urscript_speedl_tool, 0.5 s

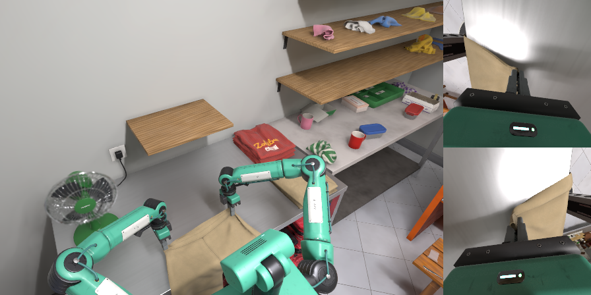R 56 1075 876, 12 98 -18, 52 -22 -82, 3. L -238 1073 690, 11 98 -18, -52 21 83, 3. Base. Camera 1974, 0 61 79, 100 -1 0

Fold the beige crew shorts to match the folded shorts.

speedl(in_tool([0.000, -0.105, -0.007, -0.01, 0.00, 0.00]), a=5) # right
rq_move(255) # right
speedl(in_tool([-0.001, 0.106, -0.007, 0.00, 0.00, 0.00]), a=5) # left
rq_move(253) # left
set_base([0.000, 0.000, 0.000])
